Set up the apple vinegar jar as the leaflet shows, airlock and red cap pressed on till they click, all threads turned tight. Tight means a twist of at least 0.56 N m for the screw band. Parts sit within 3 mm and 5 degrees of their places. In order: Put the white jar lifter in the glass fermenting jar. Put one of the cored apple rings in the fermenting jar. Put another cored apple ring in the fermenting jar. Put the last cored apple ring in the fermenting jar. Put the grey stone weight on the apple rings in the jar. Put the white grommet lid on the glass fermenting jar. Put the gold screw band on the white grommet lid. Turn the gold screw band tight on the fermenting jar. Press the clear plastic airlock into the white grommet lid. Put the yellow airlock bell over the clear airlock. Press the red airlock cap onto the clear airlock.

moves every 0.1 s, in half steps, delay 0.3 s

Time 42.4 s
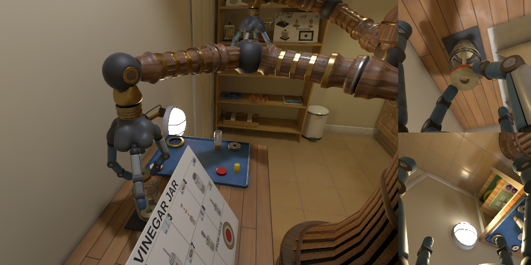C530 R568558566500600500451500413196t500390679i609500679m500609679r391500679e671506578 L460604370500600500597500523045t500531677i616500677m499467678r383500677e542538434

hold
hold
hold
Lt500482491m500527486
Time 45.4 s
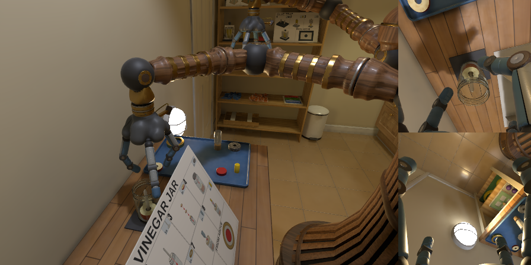C530 R569558566500600500451500413196t500390679i609500679m500609679r391500679e671507577 L464609389500600500596500529068t500543679i646500657m500456679r354500658e551541446

L492546591502490499500t500488496i495500504m500517494r505500504
L486548590503490501500t500501501i500500499m500498501r499500499
L482546583501490502500t500505502i504500496
L482538566501494502500i503500497
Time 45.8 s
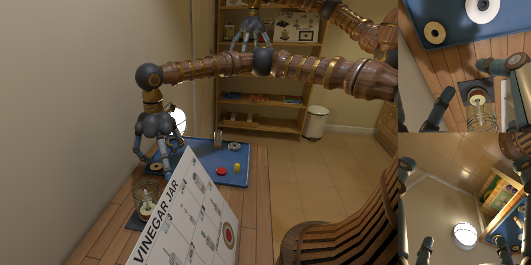C530 R569558566500600500451500413196t500390679i609500679m500609679r391500679e671507577 L465618411500600499593500537058t500539678i646500658m500461678r355500658e560546454

L486528546i503500497
L493514522i503500497
Li507500494
hold
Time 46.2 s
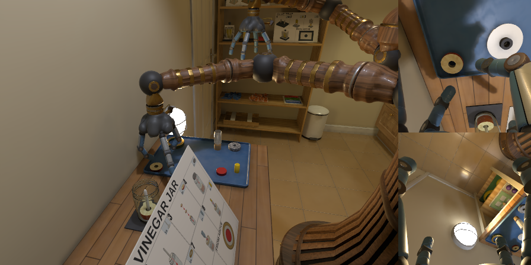C530 R568558566500600500451500413196t500390679i609500679m500609679r391500679e671507577 L461628429500600499590500543059t500539679i641500662m500461678r355500658e562552456

hold
hold
hold
hold
